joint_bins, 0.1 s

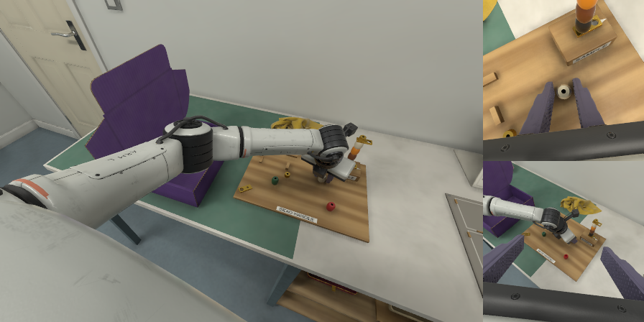R joints 72 62 -20 134 -82 89 35, 397 -168 428, 57 52 -64, 61 -78 -9, 128. L joints 69 5 -84 60 -130 64 47, 640 -17 31, 44 -11 -89, -24 -97 0, 32. Torso joints 387. Base. Head 27 47. Camera 141 36 556, 61 31 -73, 45 -89 0

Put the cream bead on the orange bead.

128 128 128 128 128 128 128 255 128 128 128 128 128 128 128 0 128 128 128 128 128 128
